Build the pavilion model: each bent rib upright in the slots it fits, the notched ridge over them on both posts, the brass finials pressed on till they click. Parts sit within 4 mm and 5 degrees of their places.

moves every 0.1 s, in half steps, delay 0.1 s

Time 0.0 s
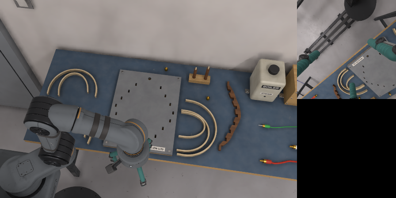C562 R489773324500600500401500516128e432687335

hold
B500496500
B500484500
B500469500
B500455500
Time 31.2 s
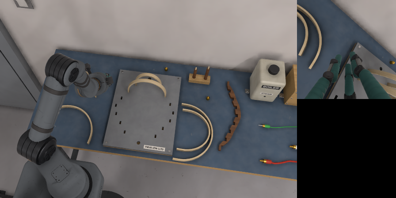C562 R450828449516580558530440574026e430714389

R464506523477524519500
R464506523477522519500
R467506523476524518500
R464508523476524518500
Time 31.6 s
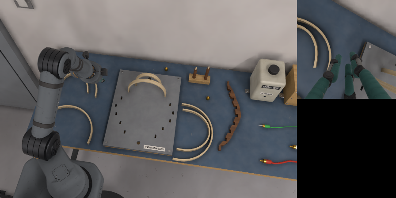C562 R443829455512590541551459575026e424712395

R460510522477524516500
R463510522477526514500
R464514520476526512500
R466518522477526514500
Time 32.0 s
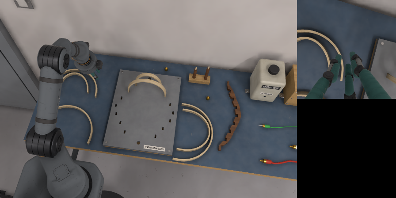C562 R434831460508597521569479569026e420717402

R471524516477526514500
R479530512476524512500
R484532507481518509500
R491534503491510505500
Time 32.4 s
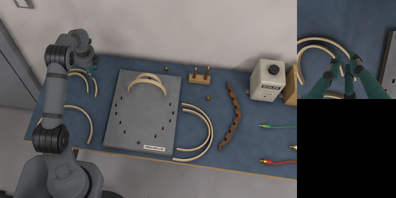C562 R429836464502600502582497557026e421729412

R497524500497504503500
R499510499
hold
hold
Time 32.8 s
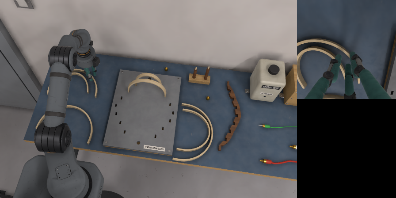C562 R428841464500600499584501555026e422735415

hold
R500512500
R501524501
R501534501
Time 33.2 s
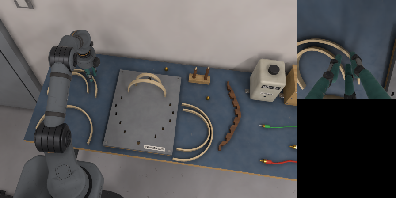C562 R428842464500600499584500555026e422735415

R500536500
R500524500
R500512500
hold
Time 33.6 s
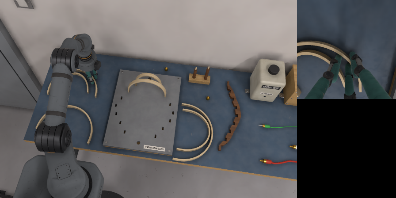C562 R428849464500600499584500555026e422740417

hold
hold
R500500500501500499474
hold
hold
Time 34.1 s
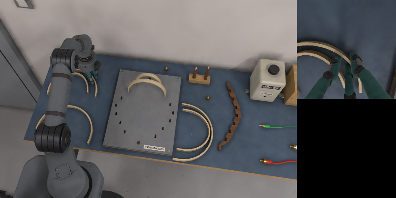C562 R428849464500600500584500555025e422740417

hold
hold
hold
hold
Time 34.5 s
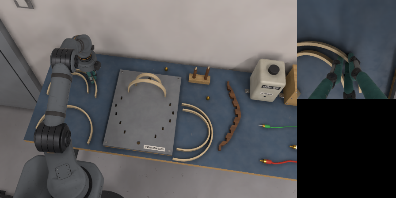C562 R428849464500600500584500555015e422740417

hold
R500478500
R500454500501500504500
R509434495505500514500
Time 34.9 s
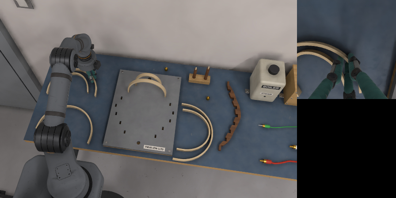C562 R428846464500600501584499555014e422739416

R522426485509498527500
R540424475515500536500
R553426469518502536500
R566432462519504532500
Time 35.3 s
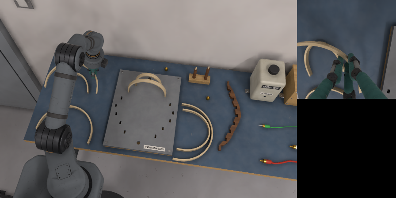C562 R434830460481598510583510555014e432724409

R573438458521506530500
R580444456524510525500
R587450458526514519500e565474432
R589458457528516512500e557480432
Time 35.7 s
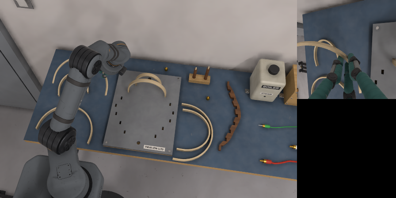C562 R450817451465589528583516553014e449713396

R589462457530516508500
R591468460530518502500
R591474462531518498500
R586478465531516492500
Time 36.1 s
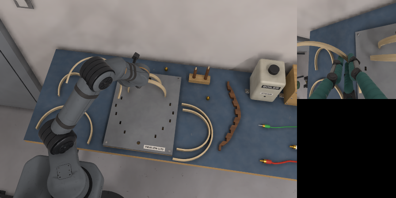C562 R470809442467578552589508544014e460708381

R580482468530516491500
R574488470530516488500
R573492472531516487500
R568494473530514485500
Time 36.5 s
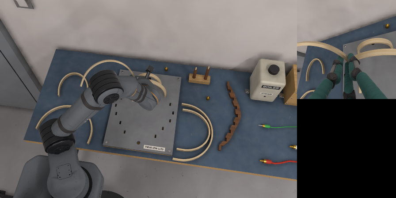C562 R487806435480565573594492533014e468709370

R568496476530512482500
R564500477532512481500
R563502479530512479500
R558506480530512479500
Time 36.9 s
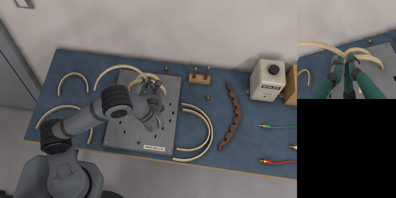C562 R501805429495548588594473520014e476717361

R554508481530510479500e526568467
R553512483530510479500
R547518483529510478500
R543524484529508478500
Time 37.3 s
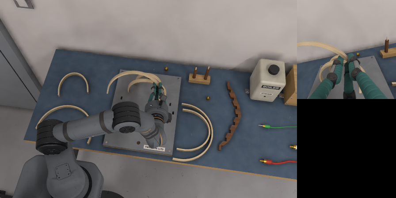C562 R513807425508527596589456505014e483731354

R536526488529506478500
R528530492526506478500
R517532495523506481500
R507534496516506488500
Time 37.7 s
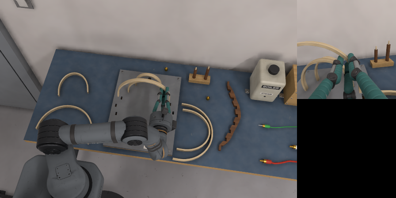C562 R521813423514505599581441491014e488752350

R504530499507504493500
R500518500
R500506500
hold
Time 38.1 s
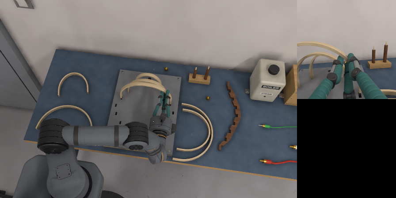C562 R521818423516499599577438486014e489764350

R500500500
hold
R500506500
R499512499499502501500
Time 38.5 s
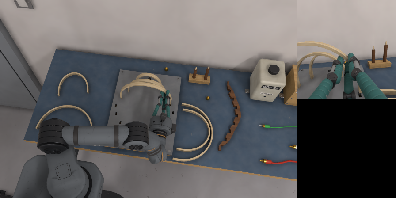C562 R521818422516499599577438487014e489764350

hold
hold
R499502501
hold
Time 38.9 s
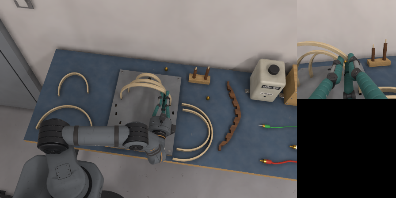C562 R521820422517500598578438486014e489764350

hold
R500502500
R499506499
R499510499
R500514500
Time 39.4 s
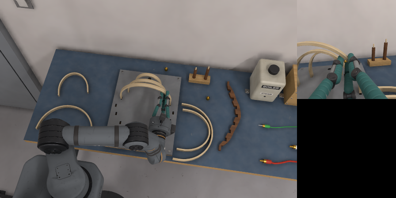C562 R521820422517500599578439486014e489765350

R501518501
R500518500
R500512500
hold
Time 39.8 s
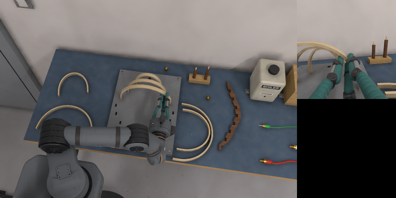C562 R521824422517500599578438486014e490769350

hold
R500502500500500500515
hold
hold
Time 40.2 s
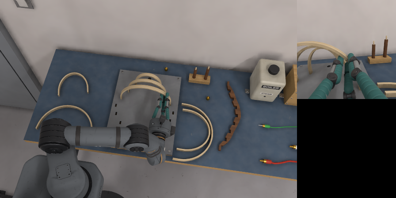C562 R521825422517500599577438486015e490769350

hold
hold
hold
R499500493
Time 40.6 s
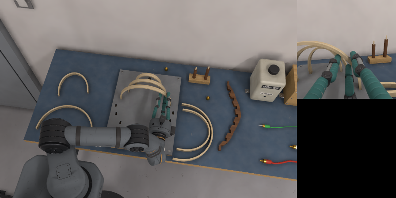C562 R521825422517500599578438486029e490769350

R496500482
R494500467
R493500455
R498500449496498507496
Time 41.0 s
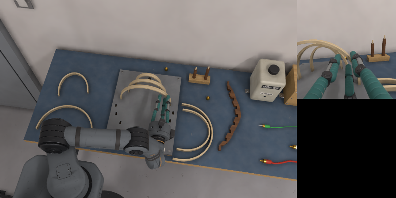C562 R520825417517500598577438486029e490769347

R510502449487496521500
R522502454481496529500
R532502461478496532500
R536502465477498531500
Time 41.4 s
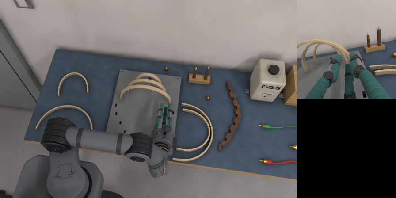C562 R523825407515512598587451493025e493762339

R540502467475500529500
R543502467475504529500
R545502468474506531500
R543502470474508528500
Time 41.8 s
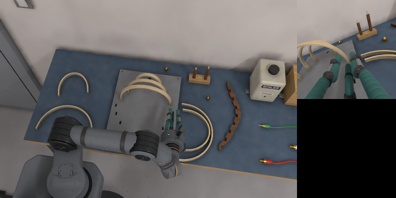C562 R531826399511533594596471499025e498750336

R543500470473510526500e507454507
R540500470473512526500
R540500470474514525500
R540500470474516525500
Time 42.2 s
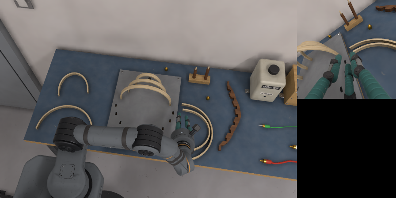C562 R540826393509550586599489496025e500740337

R540502470474518522500
R539502468473520521500
R536500468473520521500
R535500467474520519500
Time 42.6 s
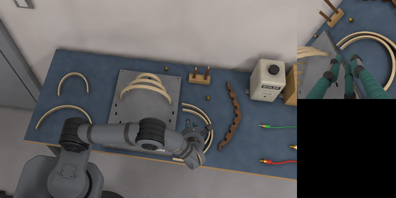C562 R549826386509570571598506482025e503732339

R533502465474522519500
R530502465474524519500
R529502464474524516500
R525502462473526515500
